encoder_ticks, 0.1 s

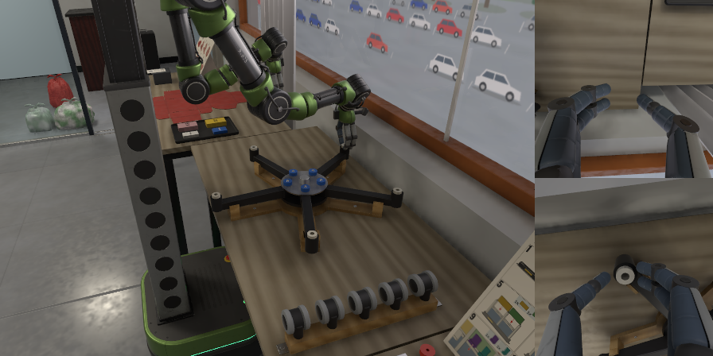R joints -14 23 70 36 -81 104, 599 -28 101, 2 -4 -100, -3 -100 4, 36, tips 0 -27 146, 12 25 146, -12 27 146. L joints 0 -3 123 -44 -103 -111, 448 300 222, 11 4 -99, 10 99 5, 36, tips 0 27 145, 12 -26 146, -12 -27 147. Torso joints 658. Base. Camera -83 -1220 740, 26 83 -50, 95 -32 -3
1885,2310,2840,2459,1126,3226,36,0,-27,146,12,25,146,-12,27,146,2046,2013,3447,1551,872,788,36,0,27,145,12,-26,146,-12,-27,147,658,0,0,2048

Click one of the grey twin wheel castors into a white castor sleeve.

1887,2304,2883,2456,1096,3250,36,0,-27,146,12,26,147,-12,26,146,2047,2013,3447,1551,873,788,36,0,27,145,12,-26,146,-12,-27,147,658,0,0,2048
